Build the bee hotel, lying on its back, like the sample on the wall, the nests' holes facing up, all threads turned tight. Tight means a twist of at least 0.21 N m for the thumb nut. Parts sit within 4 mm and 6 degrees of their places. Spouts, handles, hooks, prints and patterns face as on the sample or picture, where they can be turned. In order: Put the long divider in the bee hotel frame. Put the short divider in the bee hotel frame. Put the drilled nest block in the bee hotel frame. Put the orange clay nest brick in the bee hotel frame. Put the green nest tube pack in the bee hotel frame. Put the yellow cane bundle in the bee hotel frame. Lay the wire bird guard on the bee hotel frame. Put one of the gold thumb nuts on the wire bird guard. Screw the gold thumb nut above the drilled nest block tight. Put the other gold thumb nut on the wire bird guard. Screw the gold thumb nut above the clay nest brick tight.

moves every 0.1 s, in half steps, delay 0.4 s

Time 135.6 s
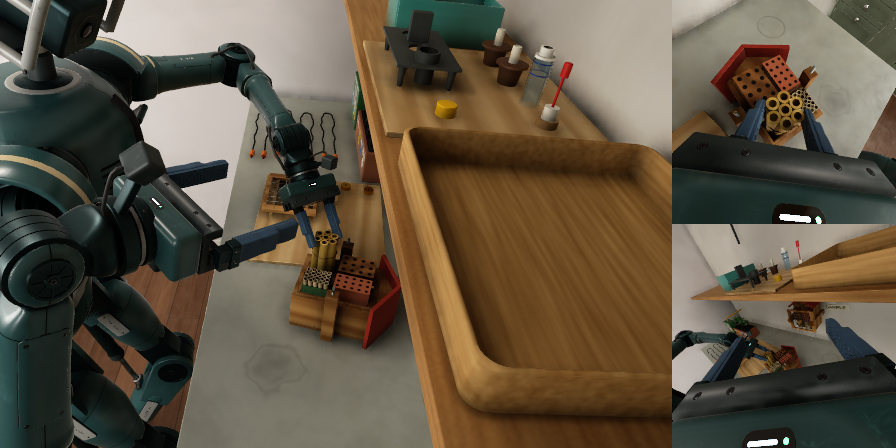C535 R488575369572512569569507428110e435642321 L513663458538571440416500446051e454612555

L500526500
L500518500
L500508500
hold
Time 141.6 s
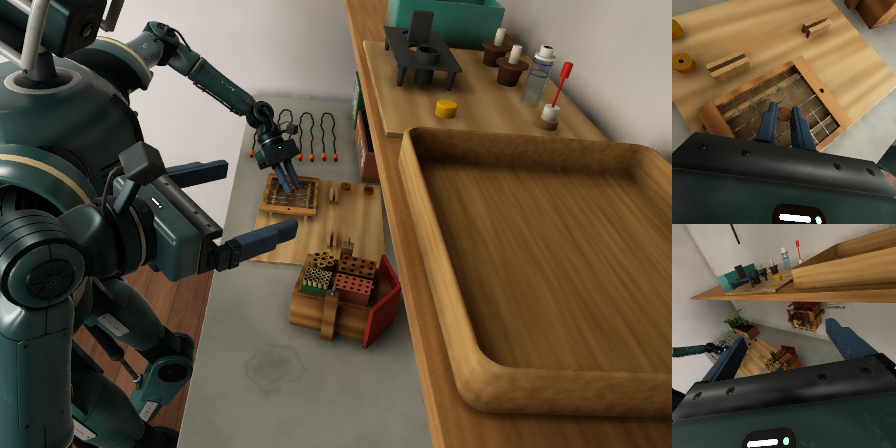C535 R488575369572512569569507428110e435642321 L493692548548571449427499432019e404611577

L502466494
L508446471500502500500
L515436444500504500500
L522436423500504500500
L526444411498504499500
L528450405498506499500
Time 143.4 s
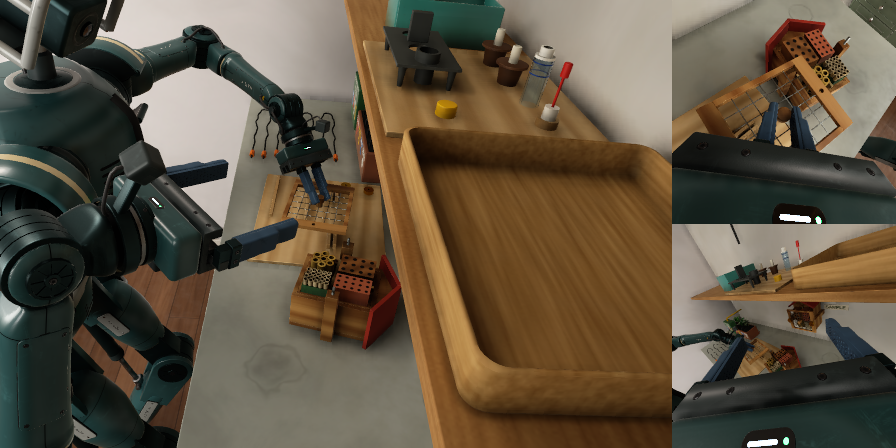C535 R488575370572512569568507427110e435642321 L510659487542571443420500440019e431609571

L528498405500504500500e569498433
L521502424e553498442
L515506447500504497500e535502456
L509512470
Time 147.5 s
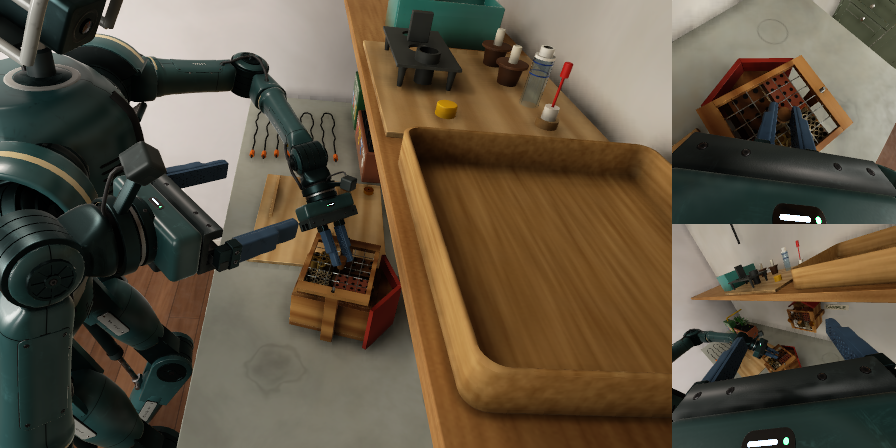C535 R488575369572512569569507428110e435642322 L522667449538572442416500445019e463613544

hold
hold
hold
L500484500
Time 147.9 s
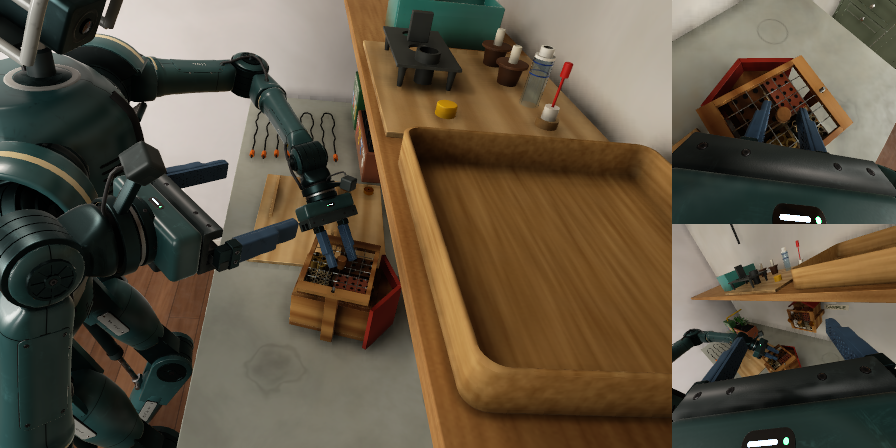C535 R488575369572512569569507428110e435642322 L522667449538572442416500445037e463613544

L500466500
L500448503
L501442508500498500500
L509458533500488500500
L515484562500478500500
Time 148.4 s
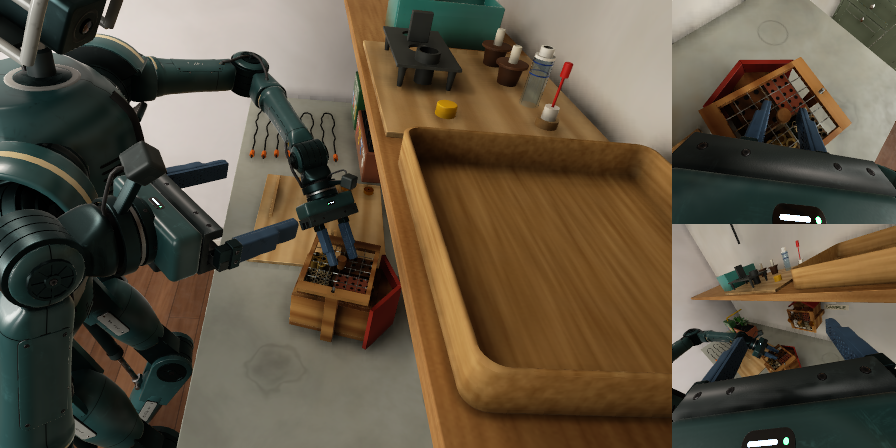C535 R488575369572512569569507428110e435642322 L522664449538572442416500445037e463611544

L523508589500470500500
L527522602500466500512e458506546
L529530606500464500500e459508542
L526532606498464499500e459510537
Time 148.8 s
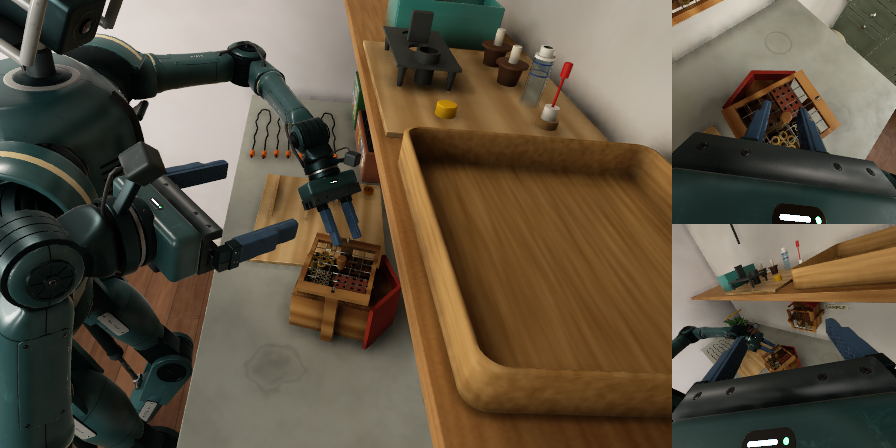C535 R488575369572512569569507428110e435642322 L524655456543572445421500438037e460607549

L526530606498464499500e459514535
L526530609500464500500e462512530
L526530609500462500500e466512525
L526530609500462500500e472512519
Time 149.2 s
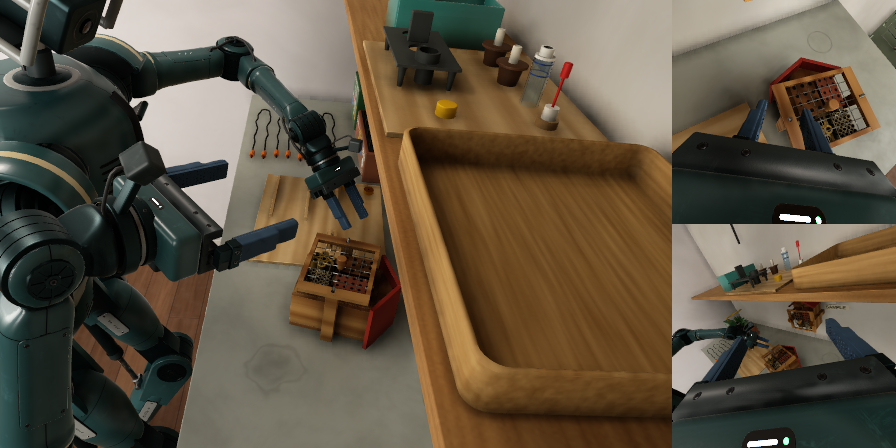C535 R488575369572512569569507428110e435642322 L529661478556572458440500420049e451609558

L525530608501464498500e474514516
L525530608501464498500e479512512
L525528608500464500500
L524528609500464500500
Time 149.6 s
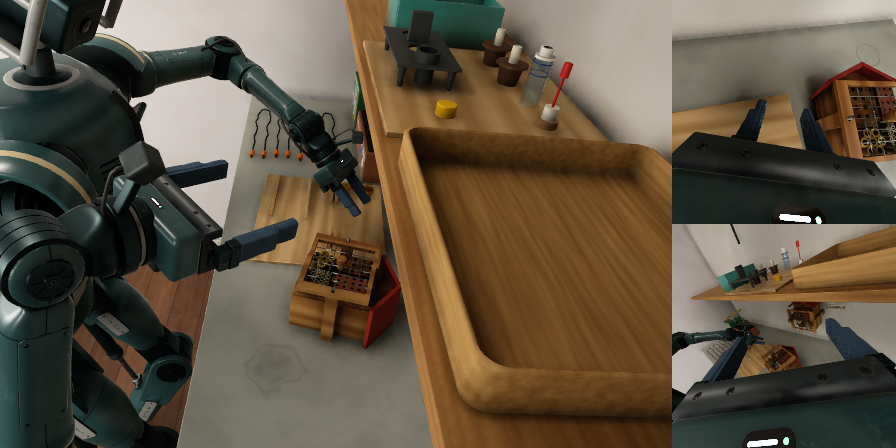C535 R488575369572512569569507428110e435642322 L534666498564571472460499408049e445611562

L522530608500462500500
L522530608501462498500
L522530608501464498500e502510497
L521530605500464500500e510508492
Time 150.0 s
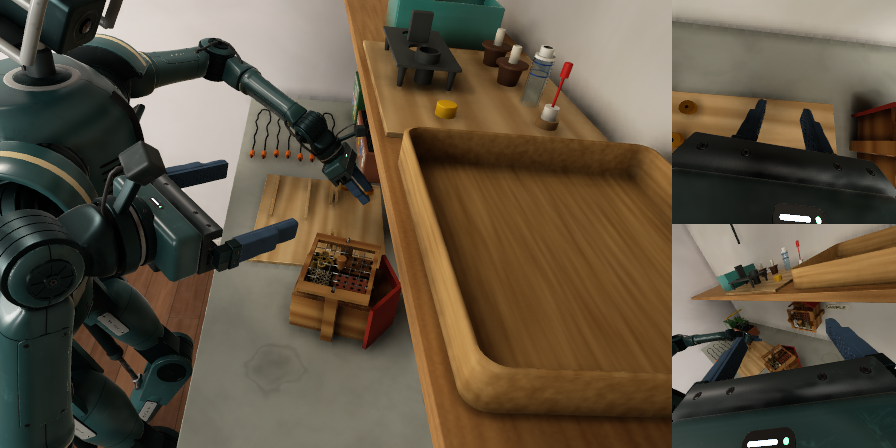C535 R488575369572512569569507428110e435642322 L540674524570571492489500401049e440614565

L518524596500468500500
L515520579500472500500
L512516560501480498500
L507512542501486498500
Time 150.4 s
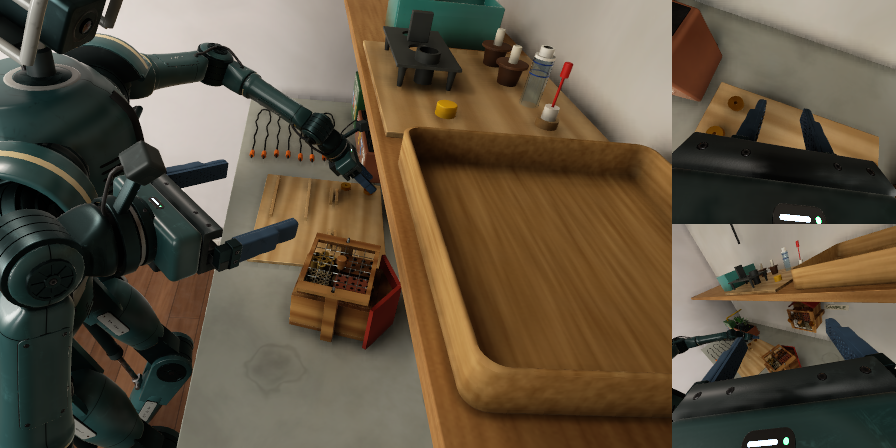C535 R487575369572512569569507428110e435642322 L544680545570571509513500401049e439617565

L506506526500490500500
L503504517500494500500
L502502511
L500502507500498500500
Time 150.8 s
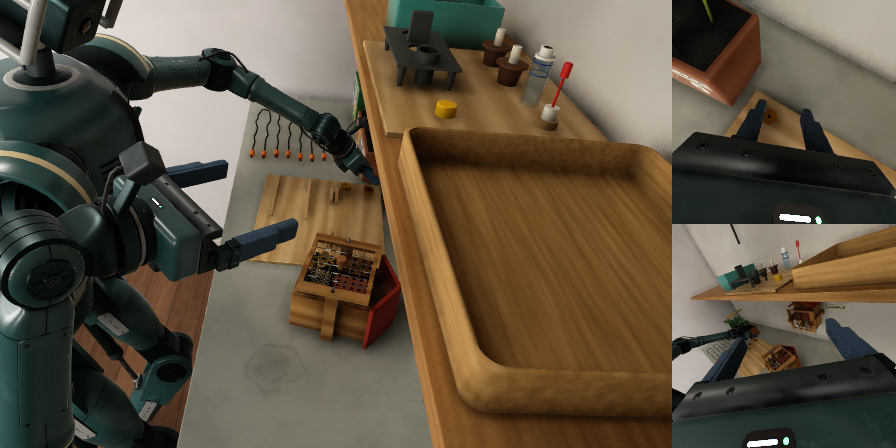C535 R488575370572512569569507427110e435642322 L548684561567571523532500405049e442619563

hold
hold
hold
hold
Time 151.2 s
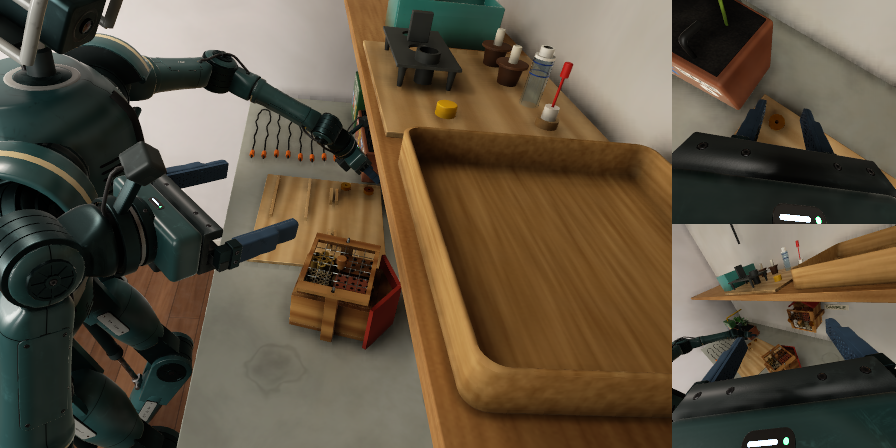C535 R487575370572512569569507428110e435642322 L548685564566571525535500406049e442620563

hold
L499514502
L499530502
L497544500502498501500
L497548500
L497544500
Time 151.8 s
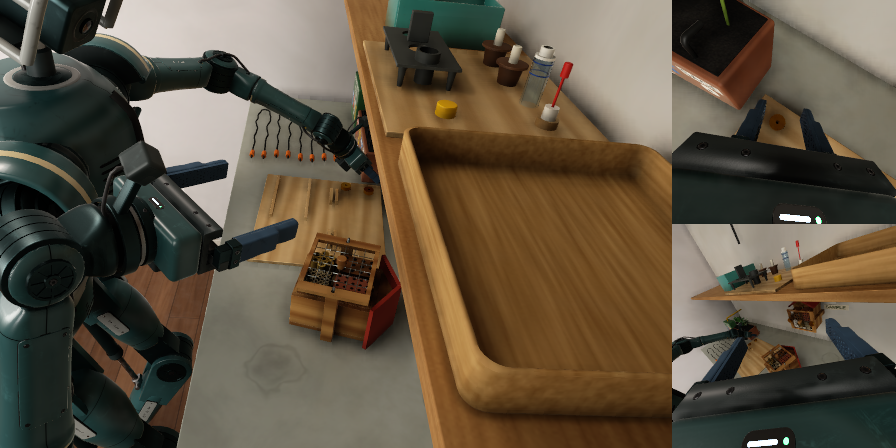C535 R488575369572512569569507428110e435642322 L548685564566571525535500406049e442620563

L499534502
L501518498
hold
hold
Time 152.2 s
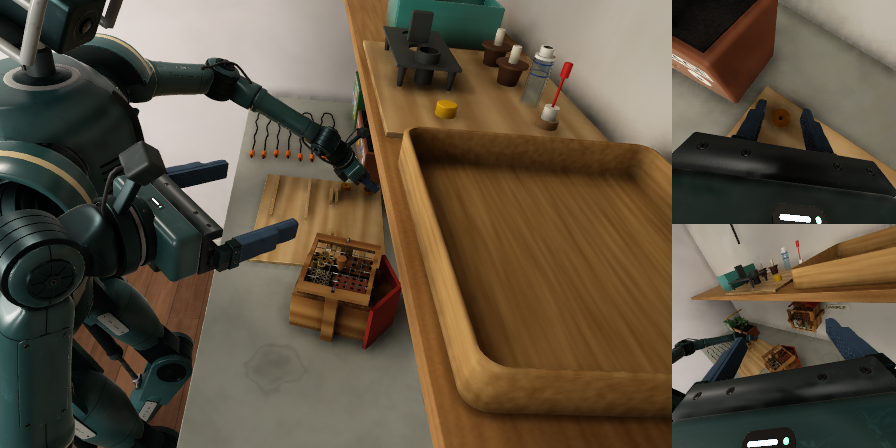C535 R488575369572512569569507428110e435642322 L547695564565571526536501407049e444625560

L500500500500500500460
L499500502500500500460
L500500500500500500460e502492501
L500500500500500500464
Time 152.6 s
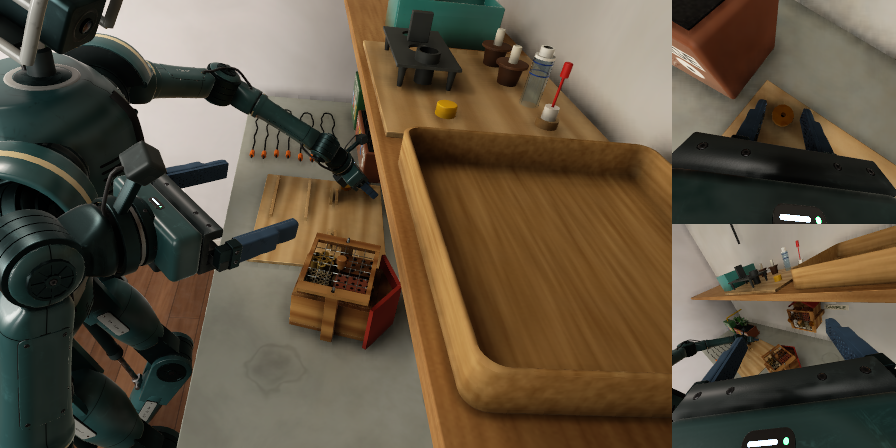C535 R488575369572512569569507427110e435642322 L548697564566571526536500407049e444626559

hold
hold
L500498500
hold
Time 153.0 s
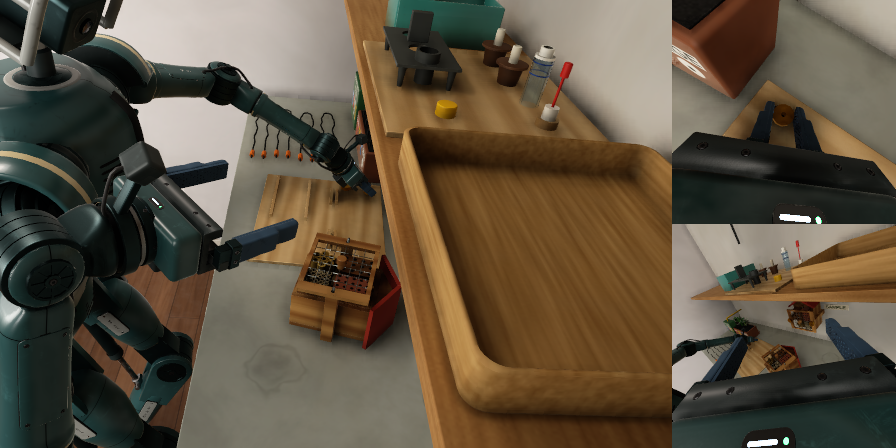C535 R488575369572512569569507428110e435642322 L548698564566571526536500407027e445625559

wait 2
L500482500
L497464493
L491448467500502500500
L487446435500506500500
L483450413500508500500
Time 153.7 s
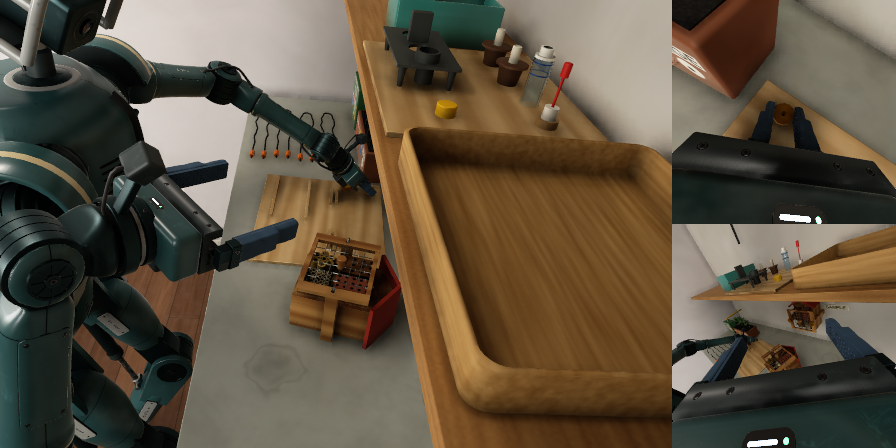C535 R488575370572512569569507428110e435642322 L547697564566571526536500407026e445625560

L480460400500508500500
L479464395500508500500e506486499
L478464392500508500500
L478466392500508500500
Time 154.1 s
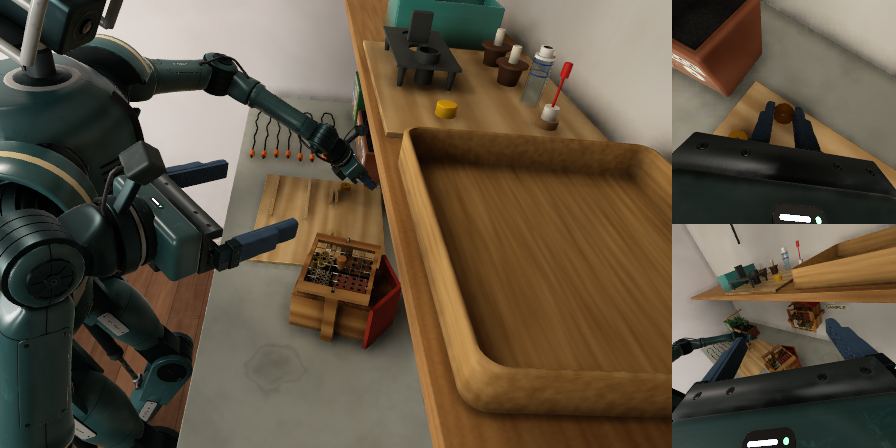C535 R487575369572512569569507428110e435642322 L545685552567571523533500406026e442621563

L478466392498508499500
L478466392498510499500
L477466393500510500500e536492474
L479466395500508500500
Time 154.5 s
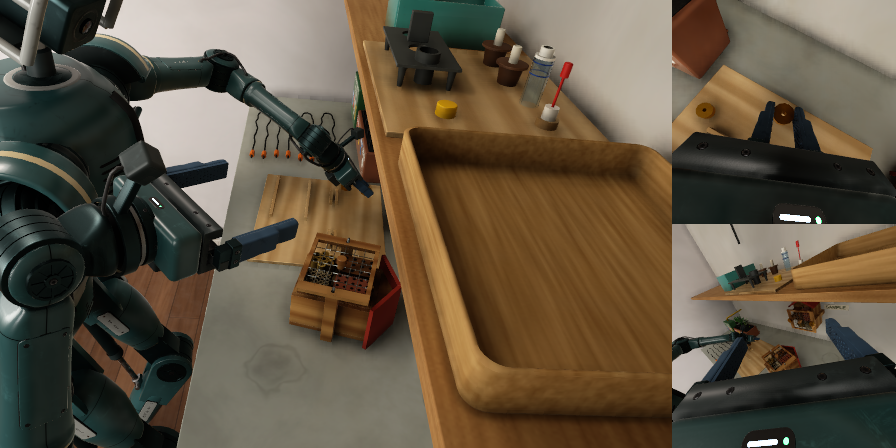C535 R488575369572512569569507428110e435642322 L540678529568571520527501404026e444619562

L479466395499508502500
L478466392499508502500
L477466393500508500500
L479468395500508500500e548490446
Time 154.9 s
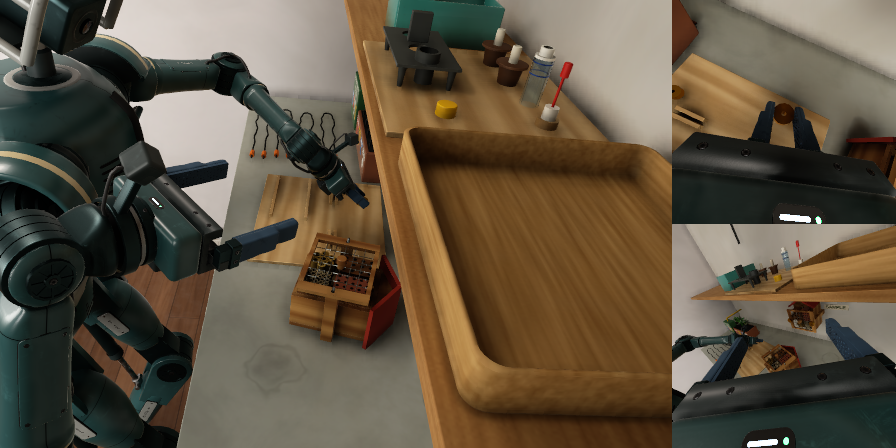C535 R488575369572512569569507427110e435642322 L535670507569570515521500402026e451618556

L480470400500508500500
L483478420500508500500
L485488441
L491502464
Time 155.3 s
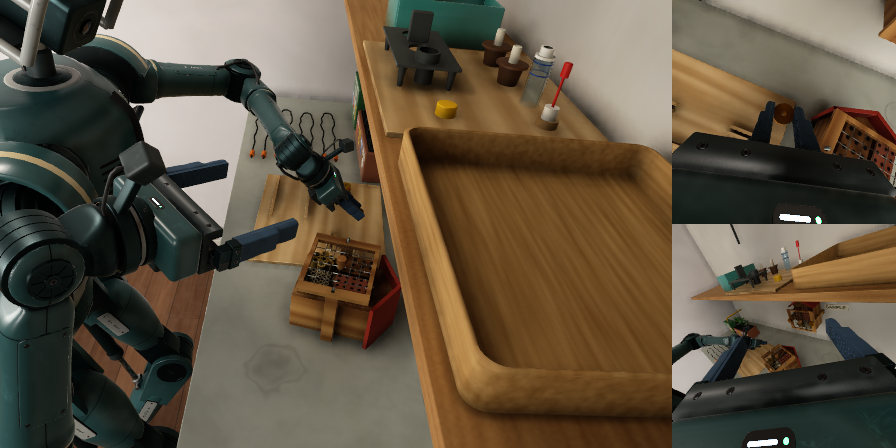C535 R488575370572512569569507427110e435642322 L530663484570571511515500401026e461618546

L497510481500502500500
L500512493
L501508498
L500504500
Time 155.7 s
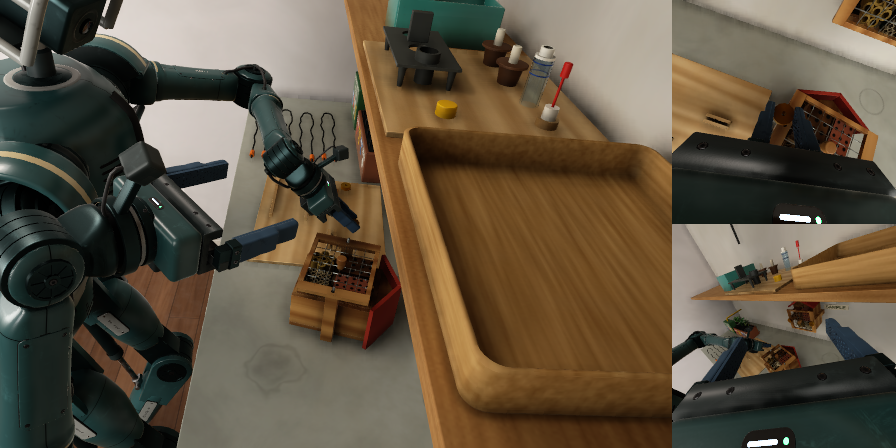C535 R488575369572512569569507427110e435642322 L527660471570571508512500401026e466617539

hold
hold
hold
hold
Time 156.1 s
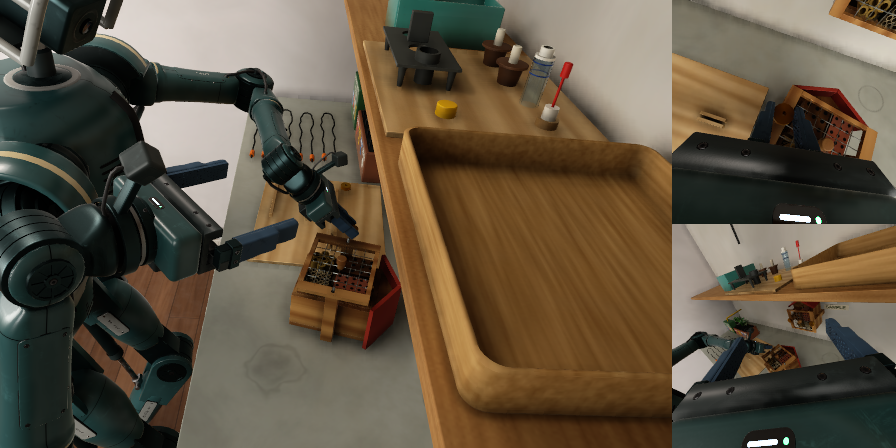C535 R488575370572512569569507427110e435642322 L527662469570571508511500401026e467619537

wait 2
L500502500
L500504500
L497506500
L496508499
L497510500
L497510500
L500508500
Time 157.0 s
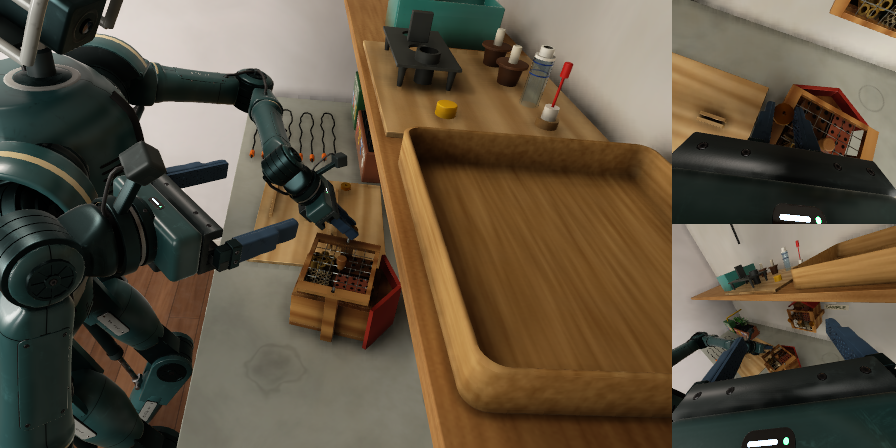C535 R488575369572512569569507428110e435642322 L527662470570571508511500401026e467619537

L500508500
L500508500
L500508500
L500506500
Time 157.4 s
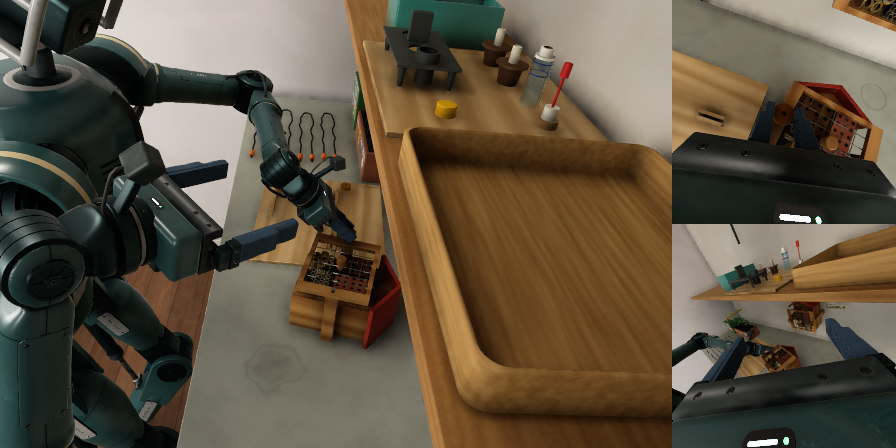C535 R488575369572512569569507428110e435642322 L526665469570571508511500401026e466620537

L500506500
L500504500498500499500
L500500500500500500500
hold
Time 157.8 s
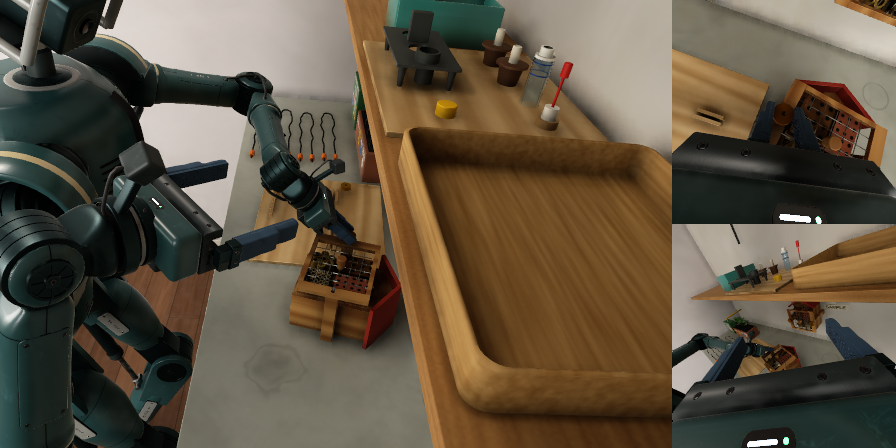C535 R488575369572512569569507428110e435642322 L526666470570571508511500401026e466621537

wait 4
L500500500500500500518
hold
hold
hold
L500500500499500502500
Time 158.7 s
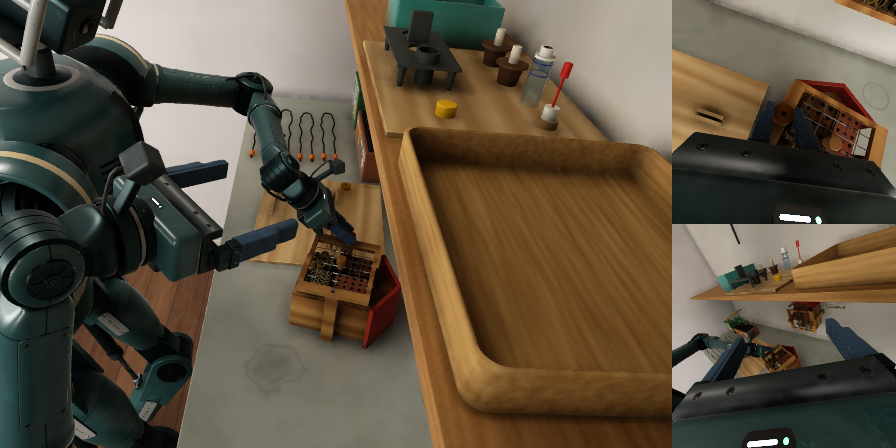C535 R488575369572512569569507428110e435642322 L526666470570571508511500401026e466621537

L500500500498496503500
L499502502499492509500
L499504502497488518500
L499502502494484525500
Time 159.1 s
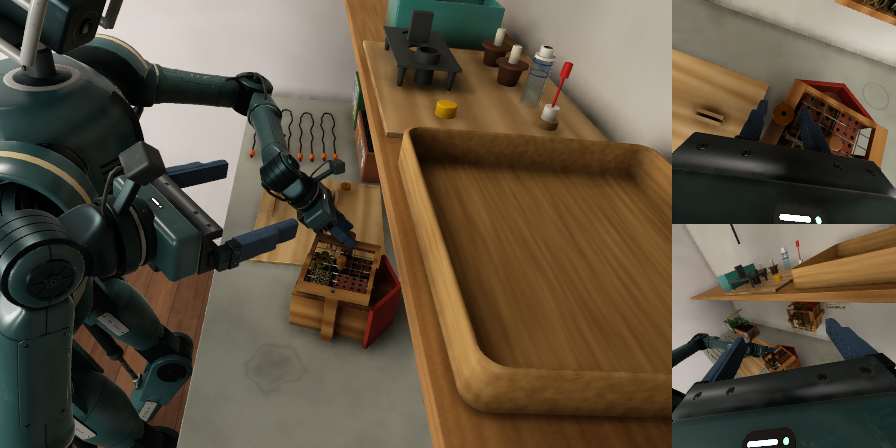C535 R488575369572512569569507428110e435642322 L526666470570571508511500401044e466621537

L498502503494480530500
L497502500493480531500
L497504500491480530500
L497504500489480529500
